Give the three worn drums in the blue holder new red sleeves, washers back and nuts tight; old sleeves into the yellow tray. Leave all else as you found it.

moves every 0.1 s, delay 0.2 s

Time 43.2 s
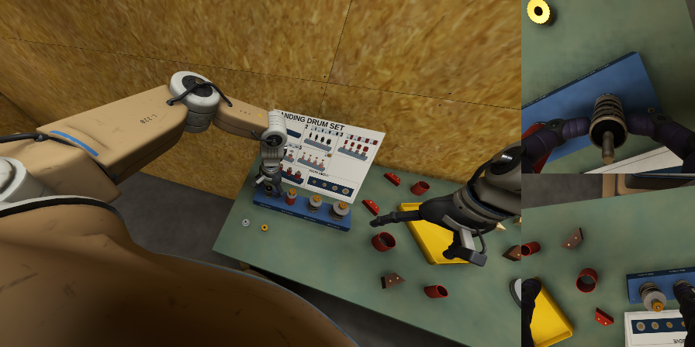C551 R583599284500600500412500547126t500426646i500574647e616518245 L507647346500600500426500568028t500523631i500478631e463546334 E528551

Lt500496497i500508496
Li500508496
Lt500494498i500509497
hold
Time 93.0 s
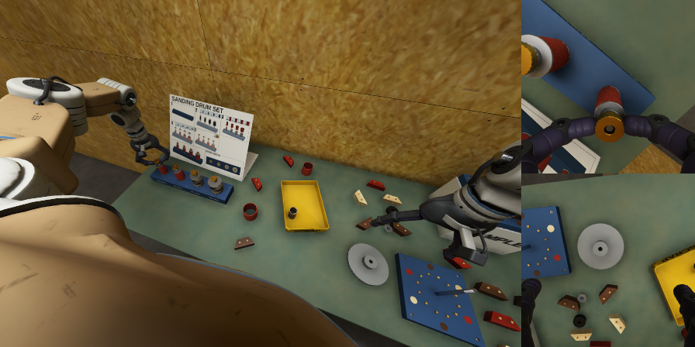C551 R583598284500600500412500547126t500426646i500574647e617518245 L389638376500600500404500471020t500520629i500483630e398545328 E528551

L501498499501555500500
L501498499501556500500
L501498499500557500500
L501497499500555500500e505501503
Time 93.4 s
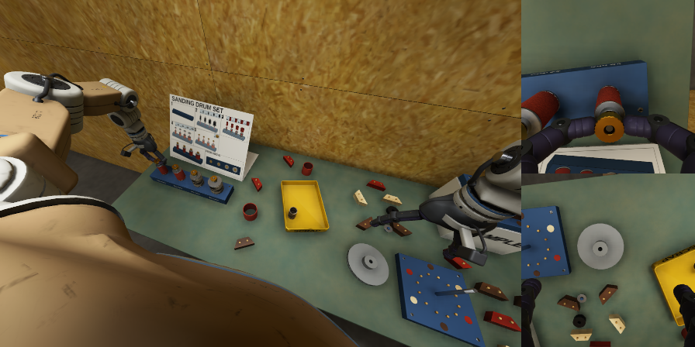C551 R583598284500600500412500547126t500426646i500574647e617518245 L389638376500600500409500541020t500520629i500483630e398543328 E528551

L501498499501556500500
L502498499501557500500
L502498499500556500500e505502503
L502498499500557500500
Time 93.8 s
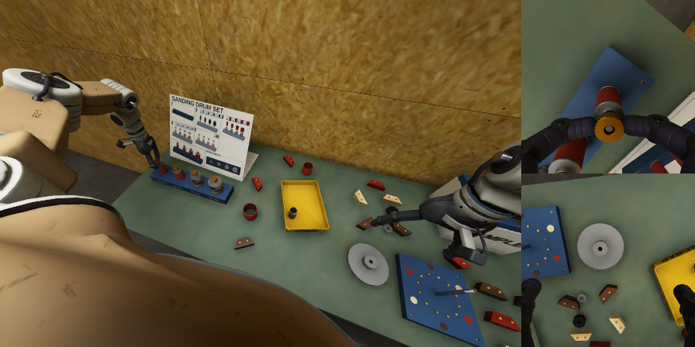C551 R583598284500600500412500547126t500426646i500574647e617518245 L389639376500600500470500595020t500520629i500483631e398542328 E528551

L502498499500556500500e504503503
L502498498500556500500
L502498498501555500500t500496498i500508496e502503501
L502498498501556500500t500499500i500503499
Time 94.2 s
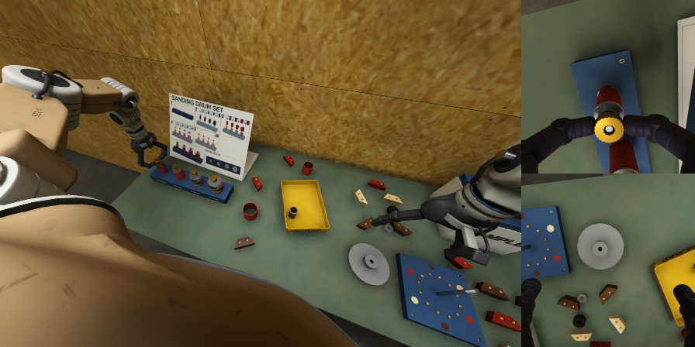C551 R584597284500600500412500547126t500426646i500574647e617518245 L389638376500600499558500581020t500520629i500483631e398541328 E528551

L502498498500549500500t500501500i500499500
L502498498500510500500t500503500i500497500
L502498498500469500500t500505500i500496500
L501498497500448500500t500505500i500494499
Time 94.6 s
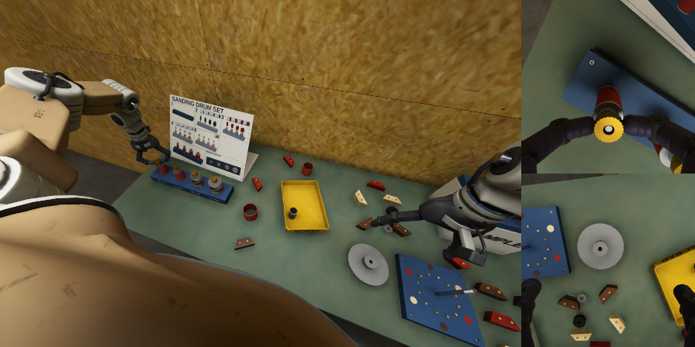C551 R584599284500600500412500547126t500426646i500574647e617519245 L390639376500600500597500524023t500521630i500481631e399542328 E528551

L500498497500444500500i500494499
L500498497500444500500
L500498498500444500500i500499500
L501498498500445500500
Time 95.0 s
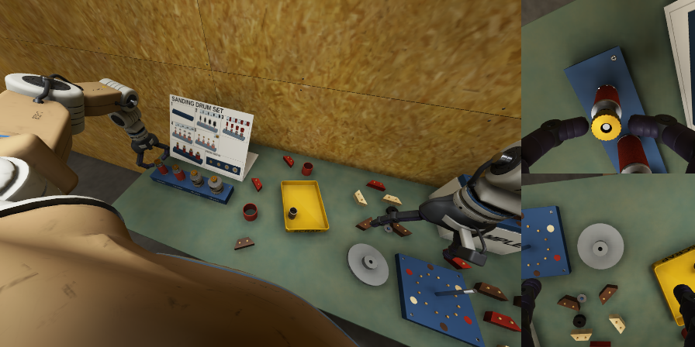C551 R583599284500600500412500547126t500426646i500574647e617519245 L390639376500600500555500583034t500526630i500475630e398544327 E528551

L501498497500444500500
L501498497500444500500i500501500
L500498497500444500500
L501498497500444500500
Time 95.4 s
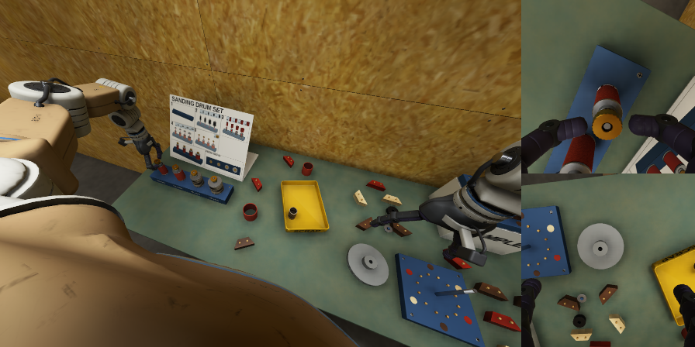C551 R583599284500600500412500547126t500426646i500574647e617519245 L389639376500600500477500597035t500526630i500474630e398546327 E528551

L501498497500445500500
L501498497500445500500
L501498497500445500500
L501498497500445500500
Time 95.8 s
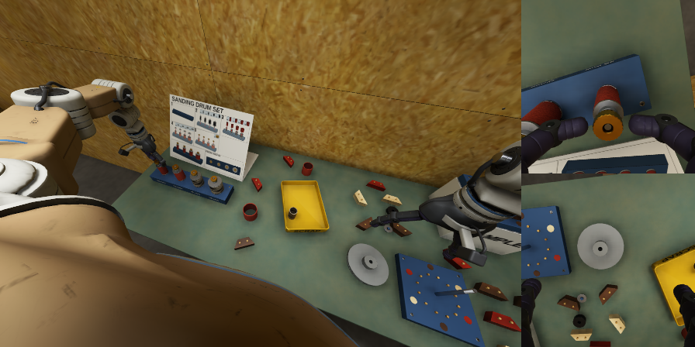C551 R583599284500600500412500547126t500426646i500574647e617519245 L389639376500600500412500548035t500526630i500475630e399548327 E528551

L502498497500445500500e505504504
L501498497500444500500
L501498497500445500500e504500503
L501498497500445499500
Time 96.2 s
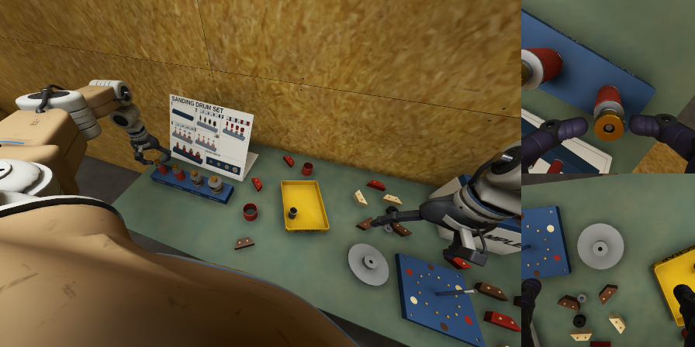C551 R583598284500600500412500547126t500426646i500574647e617518245 L389638376500600500405500468035t500526630i500475630e400550327 E528551

L501497497500445500500
L501498496500443500500e502500501
L501498497500444500500e501497501
L501498497500444500500
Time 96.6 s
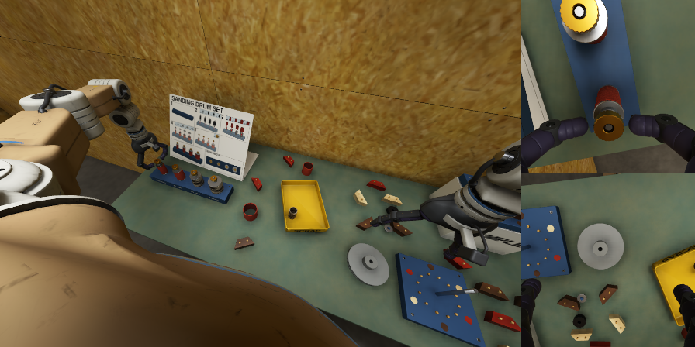C551 R583598284500600500412500547126t500426646i500574647e617518245 L389638376500600500459500409035t500526630i500475630e401550328 E528551

L501498497501444500500
L501498497500445500500e503500501
L501498497500445500500t500495500i500505500
L501497498500444500500
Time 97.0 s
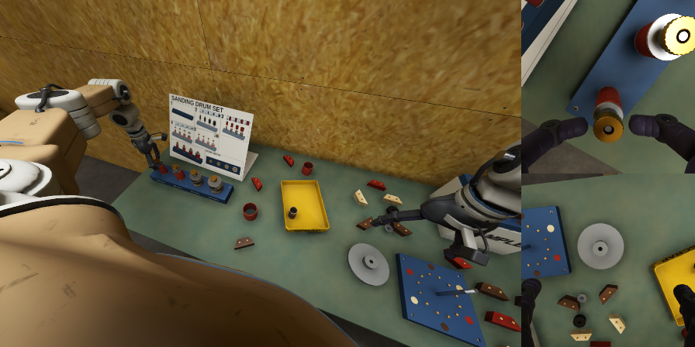C551 R583598284500600500412500547126t500426646i500574647e617518245 L389638376500600500539500408035t500526630i500475630e400550327 E528551

L501498497500448500500
L501498496500468500500t500498500i500505500
Lt500498500
L501498497500498500500t500497500i500499500
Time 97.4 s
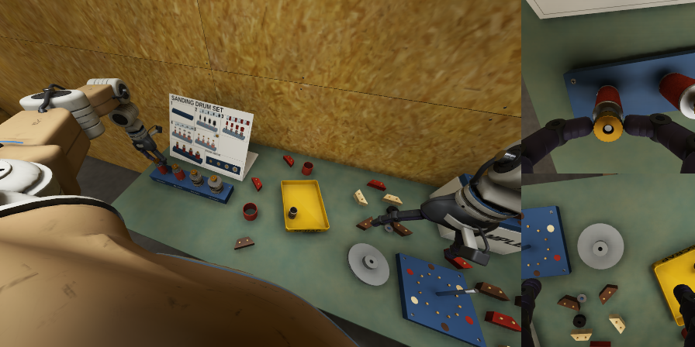C551 R583598284500600500412500547126t500426646i500574647e617518245 L389638376500600500592499461025t500521630i500479630e401550328 E528551

Lt500501499i500502499
Lt500499498i500506497
L501498497501504501500t500497498i500511496
L501498496501523501500t500495498i500510496
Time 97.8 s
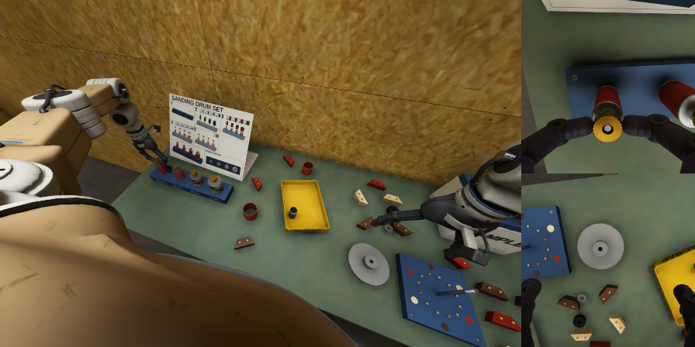C551 R583598284500600500412500547126t500426646i500574647e617518245 L389638376500600499594499466024t500521629i500480630e401550328 E528551

L502498496500544500500t500494498i500510496
L502498497500555500500t500494498
L501498497500556500500
L501498497500555500500
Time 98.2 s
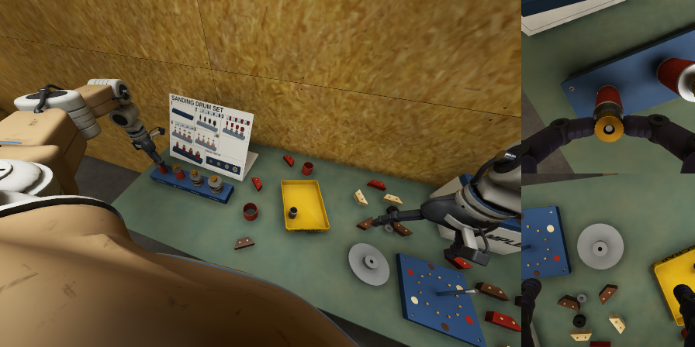C551 R584598284500600500412500547126t500426646i500574647e617518244 L390638376500600500571500429020t500520629i500483630e400550327 E528551

L501498497500554500500
L501498497500555500500
L501498497500555500500
L501498498500556500500
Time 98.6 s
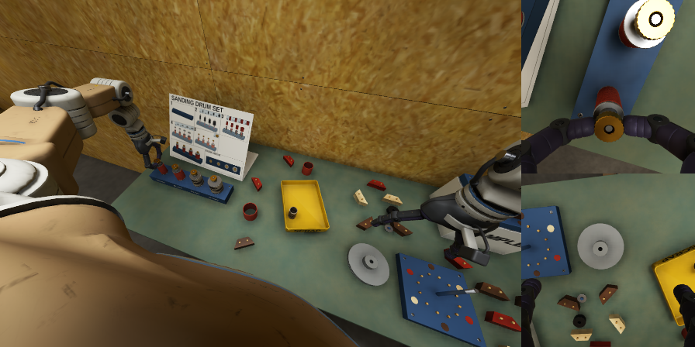C551 R583598284500600500412500547126t500426646i500574647e617518244 L389638376500600500496500400020t500519629i500482630e399548327 E528551

L501498497500556500500e502493502
L501498497500555500500
L501498497500556500500
L501498498500556500500
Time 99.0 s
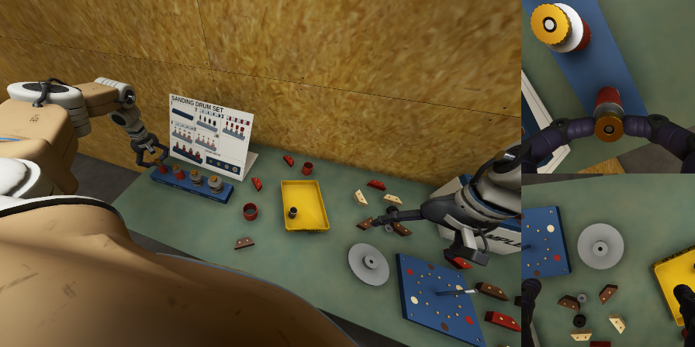C551 R583598284500600500412500547126t500426646i500574647e617518244 L390638376500600500423500436020t500519629i500483630e398547327 E528551

L501498498500556500500
L501498498501555500500
L501498497501555500500
L501498498500556500500
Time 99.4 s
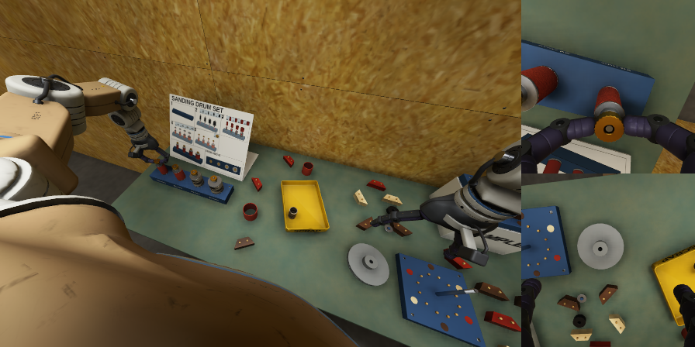C551 R583598284500600500412500547126t500426646i500574647e617518245 L390638376500600500401500513020t500520629i500483630e398544327 E528551

L501498498500556500500
L501498498500555500500
L501498498500556500500
L501498498500555500500e504502503
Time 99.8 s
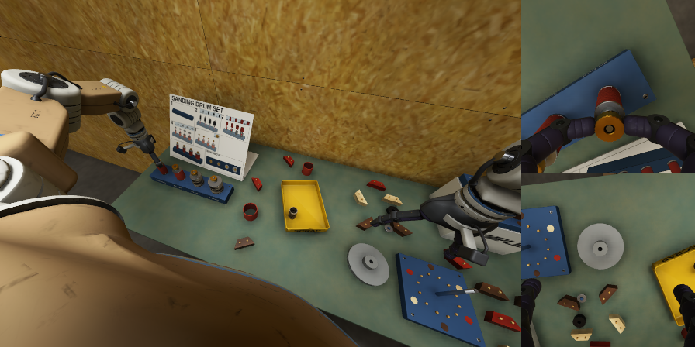C551 R584598284500600500412500547126t500426646i500574647e617518245 L390638376500600500434500575020t500520629i500483630e398542327 E528551

L501498498501556500500
L501498498501556500500e502504501
L502498498500556500500
L502499498500555500500
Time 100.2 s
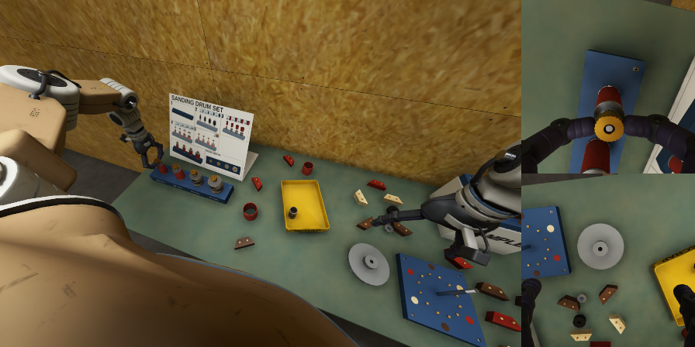C551 R584598284500600500412500547126t500426646i500574647e617518244 L389638376500600500511500599020t500520629i500483630e398541327 E528551

L502498498500556500500t500496498i500507497e504503502
L502498498500555500500t500499500i500503499
L502498498500548500500t500501500i500499500
L502498498501510500500t500504500i500497500
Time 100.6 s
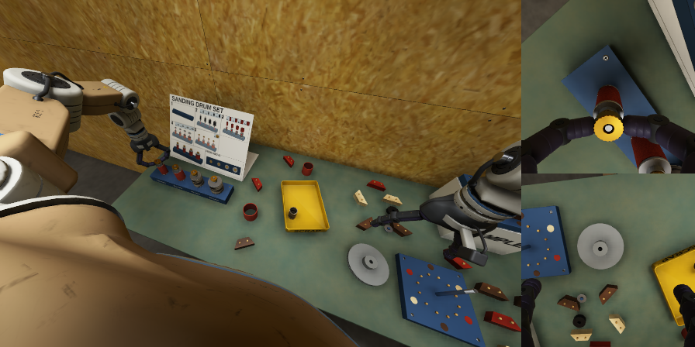C551 R584598284500600500412500547126t500426646i500574647e617518245 L389639376500600500586500550021t500519629i500482630e398542328 E528551

L501498497501470500500t500506500i500496499
L500498497500449500500i500495500
L500498498500444500500t500502501i500495500
L501499498500446500500i500497501
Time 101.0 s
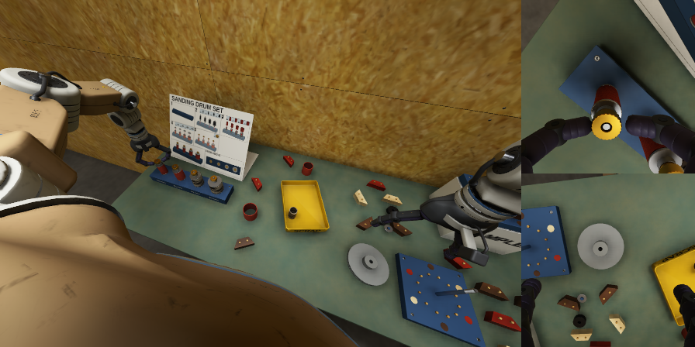C551 R584598284500600500412500547126t500426646i500574647e617518245 L390638376500600500585500553030t500524629i500478630e398542327 E528551

L500498497500445500500i500499500
L500498497500446500500
L500498498500444500500
L501498498499445500500
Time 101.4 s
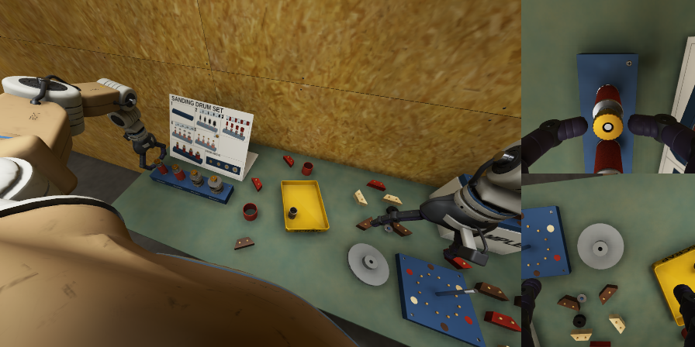C551 R583598284500600500412500547126t500426646i500574647e617518245 L390639376500600500530500595034t500525630i500474631e397544327 E528551

L501498497499446500500
L501498497500445500500
L501498497500446500500
L501498497500445500500
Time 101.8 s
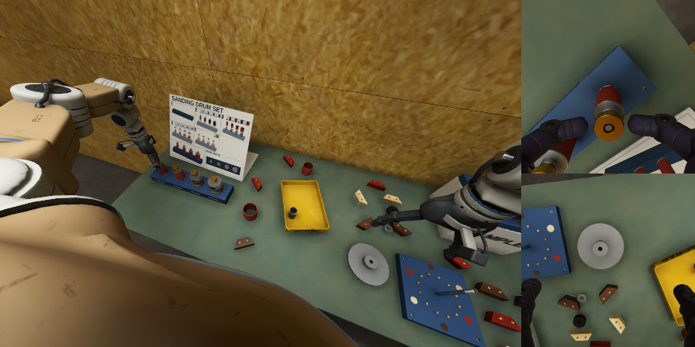C551 R583598284500600500412500547126t500426646i500574647e617518245 L389639376500600500451501587034t500525630i500475630e399547327 E528551

L501498498500445500500
L501498497500446500500
L501498497500445500500
L501498497500445500500
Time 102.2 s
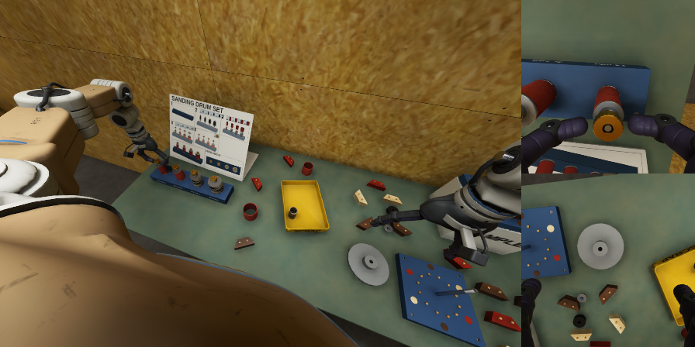C551 R583598284500600500412500547126t500426646i500574647e617518245 L389639376500600500401500515034t500525630i500475630e399549327 E528551

L502498497500446500500e504501502
L501498496500445500500
L501497497500445500500e503499502
L501498497500445500500
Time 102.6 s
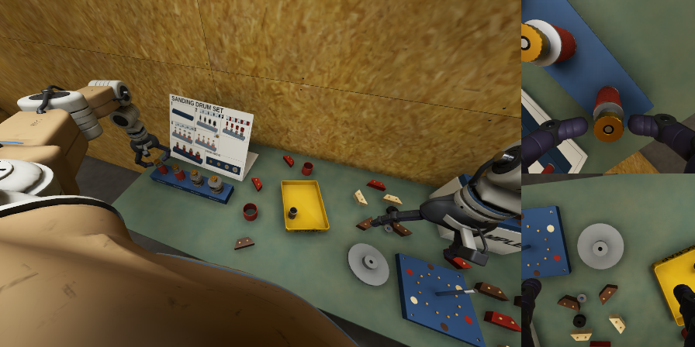C551 R583598284500600500412500547126t500426646i500574647e617518245 L389639376500600500415500447034t500525630i500475630e400550327 E528551

L501498497500445500500
L501498496500445500500e502501502
L501498497500446500500e502498502
L501498498500446500500
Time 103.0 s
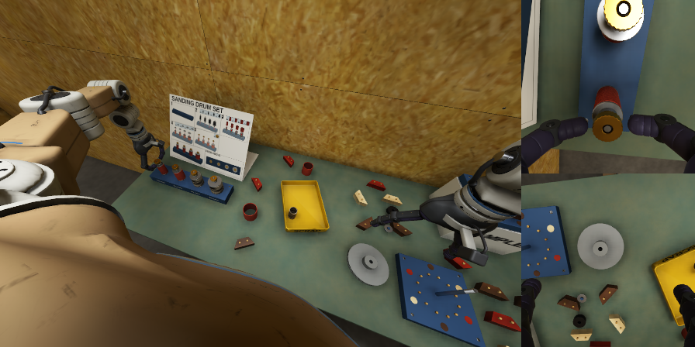C551 R583598284500600500412500547126t500426646i500574647e617518245 L389639376500600500482500402034t500525630i500475630e400551328 E528551

L501498497500445500500t500495500i500505500
L501498497500446500500e502499500
L500498497500448501500t500496500i500505500
L501498497500467500500t500498500i500505500
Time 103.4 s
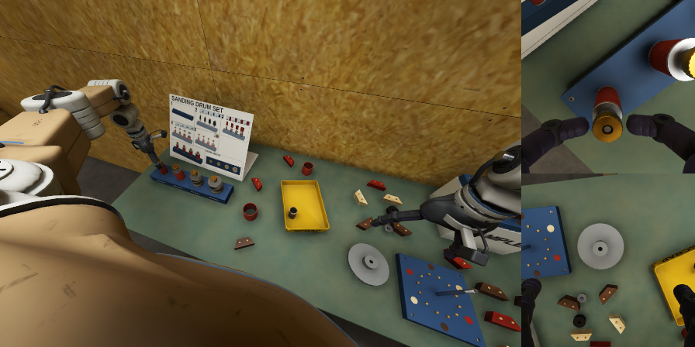C551 R583598284500600500412500547126t500426646i500574647e617518245 L389639376500600499566499424029t500523630i500477630e401550328 E528551

L502498497500488500500t500503500i500505500
Lt500502500i500501500
L501498497t500499499i500504498
Lt500495498i500507496
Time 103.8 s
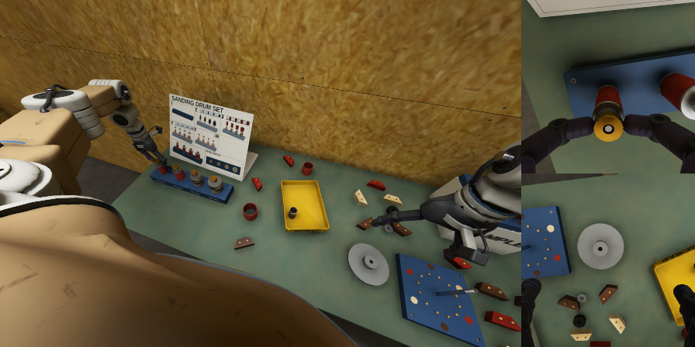C551 R583598284500600500412500547126t500426646i500574647e617518245 L389638376500600499590500456024t500522630i500481631e401550328 E528551

Lt500494497i500509495
L502498497501510500500t500493496i500512493
L502497497501532500500t500493496i500513493
L501497496500549500500t500491497i500514494
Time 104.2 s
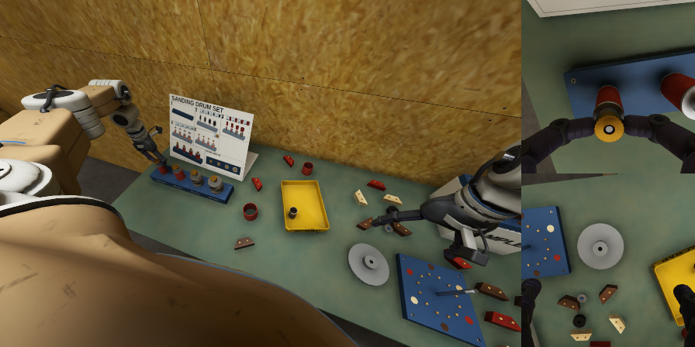C551 R584598284500600500412500547126t500426646i500574647e617518244 L389639376500600499590500456021t500520629i500482630e401550328 E528551

L501497497500553500500
L501497497500554500500i500515494
L501497497500555500500t500492496i500515493
L501498497500554500500
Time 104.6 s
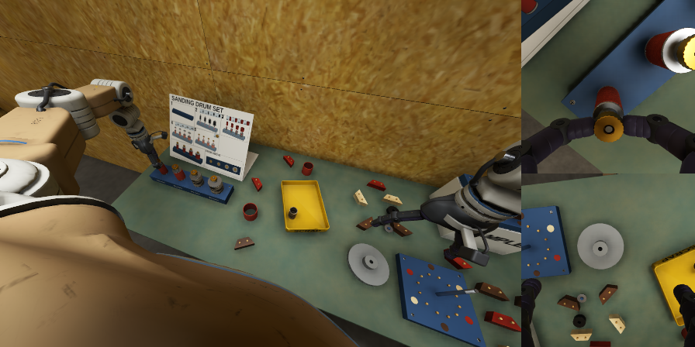C551 R584598284500600500412500547126t500426646i500574647e617518244 L389639376500600500539500408019t500519629i500483630e400549327 E528551

L501498497501554500500
L501498496501555500500
L501498497500556500500
L501498497500554500500
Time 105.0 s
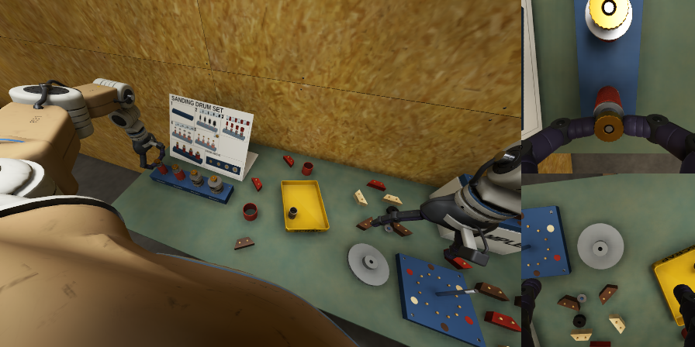C551 R583598284500600500412500547126t500426646i500574647e617518244 L389639376500600500471500404019t500519630i500483630e398547327 E528551

L501498497500554500500
L500498497500553500500
L501498497500555500500
L501498497500554500500
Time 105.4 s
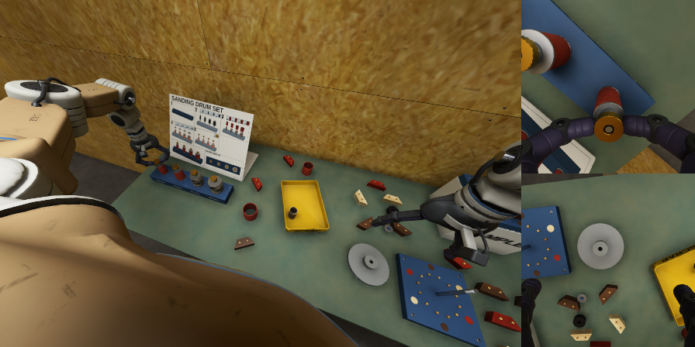C551 R583598284500600500412500547126t500426646i500574647e617518244 L389639376500600500406500466019t500519629i500483630e398546327 E528551

L500498498501554500500
L501498498501555500500e502492501
L501498497500554500500
L501498498500555501500
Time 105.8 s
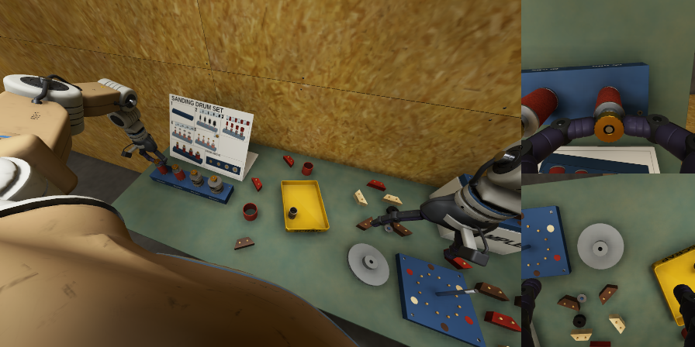C551 R583598284500600500412500547126t500426646i500574647e617518244 L389639376501600500407501536019t500519629i500483630e398544327 E528551

L500498498501555500500e502502501
L501498498501554500500
L501498498500555500500e504504502
L501497498500555500500
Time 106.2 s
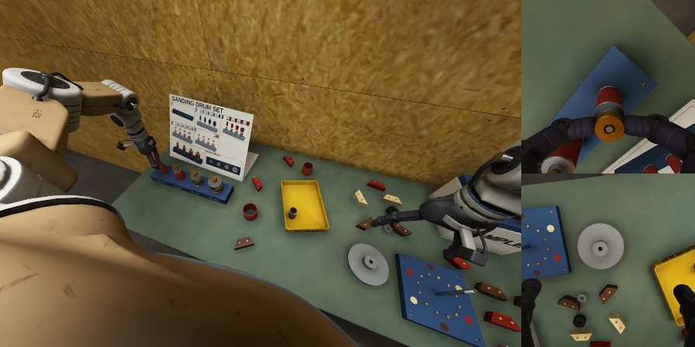C551 R583598284500600500412500547126t500426646i500574647e617518245 L389639376500600500470500595019t500519629i500483630e398542327 E528551

L501498498500556500500e504503502
L501498498501555500500
L501498498501555500500e502502502
L501498498500554500500
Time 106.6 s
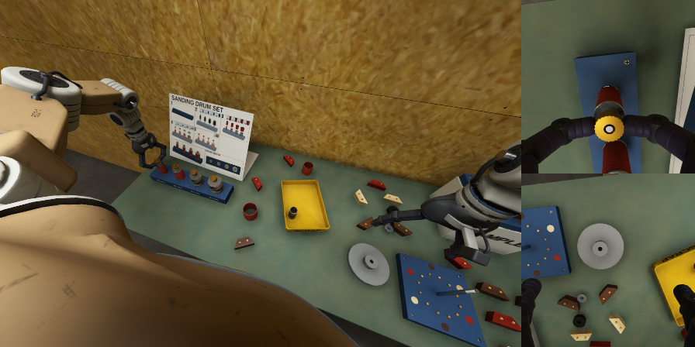C551 R584598284500600500412500547126t500426646i500574647e617518244 L389639376500600500550500587019t500519629i500483630e398542327 E528551

L501498498500555500500
L502497498500546500500
L501498498500524500500
L501498500501507500500
